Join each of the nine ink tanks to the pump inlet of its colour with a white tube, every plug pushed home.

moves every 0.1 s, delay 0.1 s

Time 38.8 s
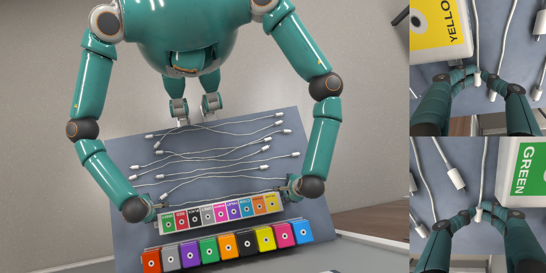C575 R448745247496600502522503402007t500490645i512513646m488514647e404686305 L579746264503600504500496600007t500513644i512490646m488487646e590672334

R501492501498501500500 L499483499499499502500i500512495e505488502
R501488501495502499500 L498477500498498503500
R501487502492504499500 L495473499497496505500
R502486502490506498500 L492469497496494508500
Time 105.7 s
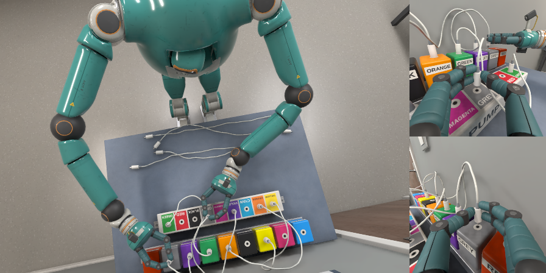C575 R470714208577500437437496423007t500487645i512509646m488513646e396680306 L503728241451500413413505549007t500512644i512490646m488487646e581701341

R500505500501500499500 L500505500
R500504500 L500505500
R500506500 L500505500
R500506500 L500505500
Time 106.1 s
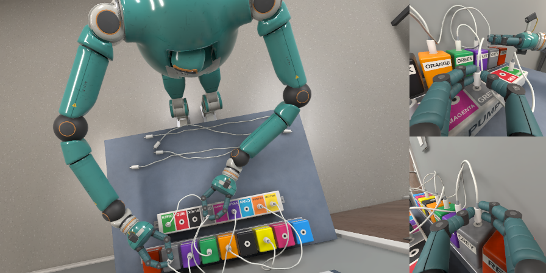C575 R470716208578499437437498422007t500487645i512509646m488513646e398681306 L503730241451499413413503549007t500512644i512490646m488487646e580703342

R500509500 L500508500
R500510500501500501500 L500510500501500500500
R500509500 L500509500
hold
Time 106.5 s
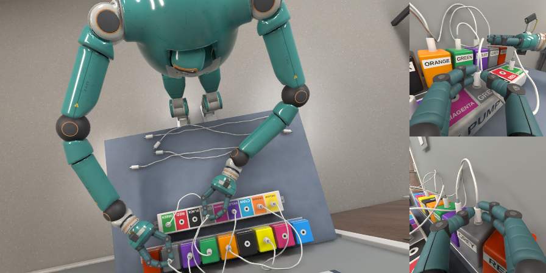C575 R470717208578499437437498422007t500487645i512509646m488513646e399682306 L503731241451498413413503549007t500512644i512490646m488487646e579704342

hold
hold
R499509499t500520490i500484493m500483493 L500508500t500480490i500515493m500516493
R499510499t500521489i500483492m500482492 L500509500502500499500t500479489i500516493m500517493
R499512500502500502500 L500511500
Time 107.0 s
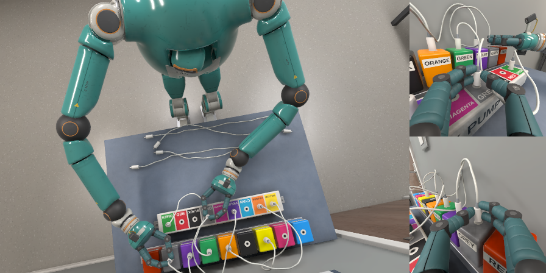C575 R470717208578499437437498422006t500487645i512509646m488513646e399683306 L503731241451498413413503549007t500512644i512490646m488487646e579704342

R499514500 L501513500e500500499
R499512500502500502500e502499498 L501511500502500499500
R499514500 L501513500
hold
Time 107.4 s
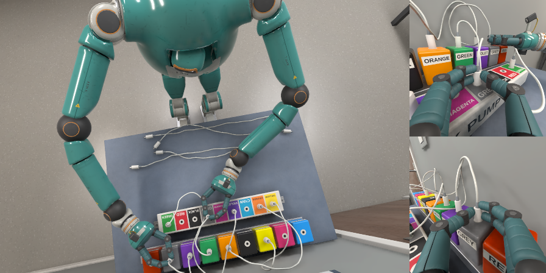C575 R470718208578499437437498422006t500487645i512509646m488512646e400682306 L503732241451499413413503548006t500512644i512490646m488487646e578704341

hold
R499508500501500501500 L500507500
R500503500501500500500 L500502500501501500500
R500502500 L500501499
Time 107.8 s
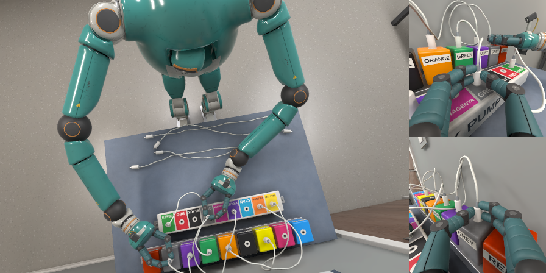C575 R470718208578499437437498422006t500487645i512509646m488512646e400682306 L503732241452499412413503548006t500512644i512490646m488487646e578704341

L500501499500500500500
hold
hold
R500501500t500519490i500486493m500485493 L500501500t500482490i500514493m500515493
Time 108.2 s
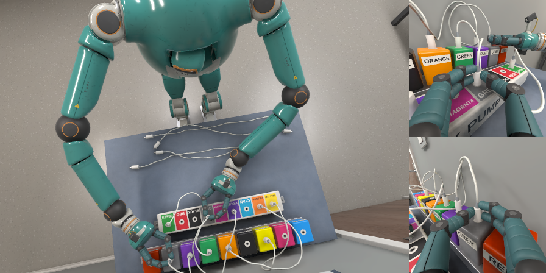C575 R470718208578500437437498422006t500487644i512509646m488512646e399682306 L503732241451499413413503549006t500512644i512490646m488487646e579704342

Rt500508496i500495497m500493497 L500500500t500492496i500505497m500507497
R500500500t500496500i500507500m500504500 Lt500505500i500494500m500497500
R499500500t500492501i500511501m500507501 Lt500509502i500490501m500494501
R497500502t500491501i500511501m500507500 L502500503t500509501i500489501m500493500
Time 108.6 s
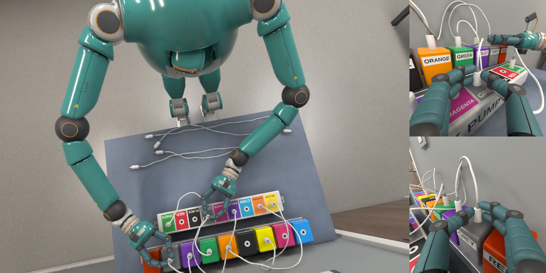C575 R470718208578500437437498422011t500485644i512512646m488515646e399682306 L503732241451499413413503549011t500514644i512488646m488485646e579704342

R494499505i500507501 L504499507t500507501i500493501m500495500
R489498509t500498500i500502500m500502500 L507498513t500502500i500498500m500498500
R486496512 L509495518
R483491515500500502500t500501500 L513489523501502499500
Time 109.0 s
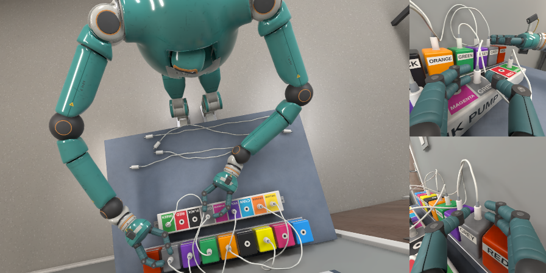C575 R467717211578500437437498422025t500478645i512520647m488520646e395681307 L505731245451499413413503549025t500522645i512480647m488480646e582704343

R482487516500501505500 L515483525502504497500
R482482517500502508500 L517479525502506494500
R483482518501502512500 L519479525503508492500
R485483519502502515500 L522481524504511490500
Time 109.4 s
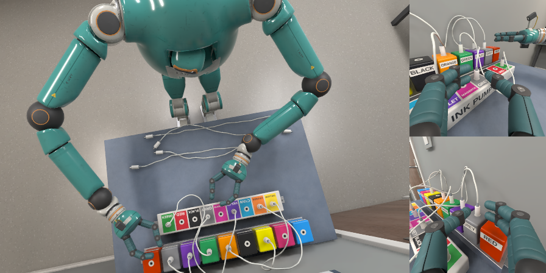C575 R459711218576507435436492424024t500479645i512520647m488520647e382674313 L512723255446504416416507554024t500521645i512480647m488480647e595696349

R487486522503502517500 L523483524505513488500
R488489526503501518500 L525484523505513487500
R488491527503501518500 L525484523506512487500
R490493528504501518500 L525485523506512487500
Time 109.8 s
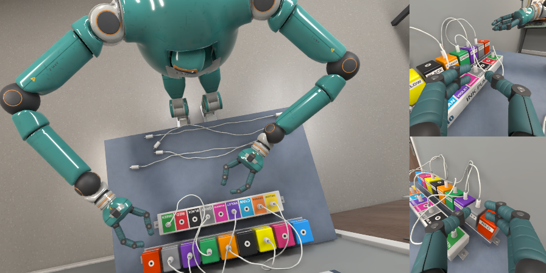C575 R453705227570528434437479425024t500479645i512520647m488520647e370662321 L522716266434521428429516569024t500521645i512480647m488480647e609678355

R491495528505500518500 L525485523506512486500
R492495528506500518500 L526487523506512486500
R491497528507499518500 L527487522506511486500
R491500529508499517500 L527490523507511486500
